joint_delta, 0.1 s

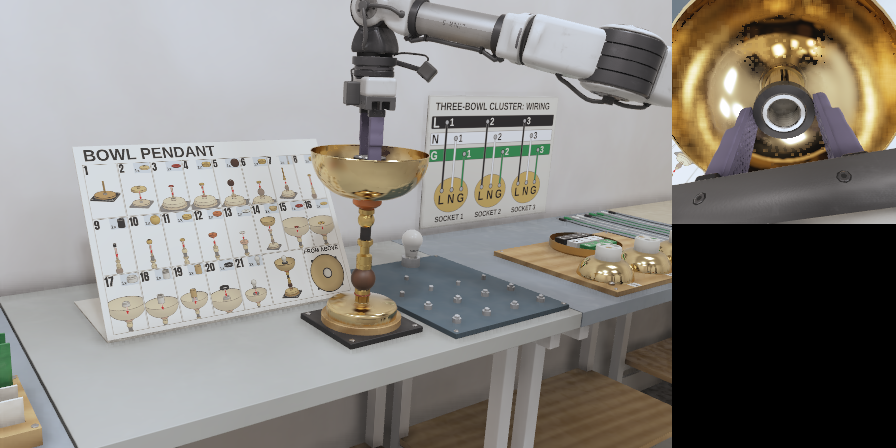R joints -87 102 85 61 82 100 138, 603 524 283, -1 0 -100, -91 41 1, 51. Torso joints 650. Base. Camera -248 1183 425, 80 -56 -23, -57 -82 4

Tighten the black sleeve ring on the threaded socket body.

R500500500500500500504515 B500500500
